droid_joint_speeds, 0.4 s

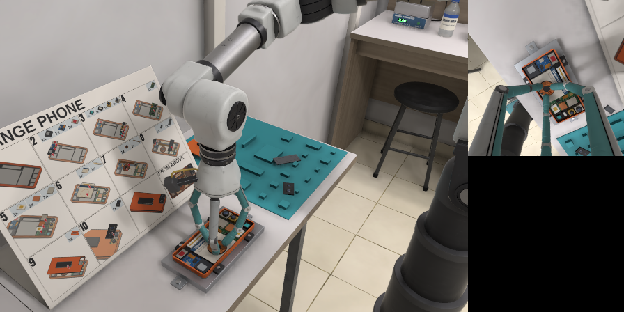R joints 78 -7 -106 77 -99 73 -30, 369 215 35, 0 1 -100, 46 -89 -1, 19, tips 0 -15 198, 14 10 198, -14 9 198. Torso joints 435. Base. Camera 50 680 626, 43 -70 -56, -84 -54 3

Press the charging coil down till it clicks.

[0.00, 0.00, 0.00, 0.01, -0.01, -0.01, 0.00, 0.87, 0.000, 0.059, -0.025, -0.070, -0.041, -0.035, 0.072, -0.042, -0.035, -0.001, -0.001, 0.001, 0.001]
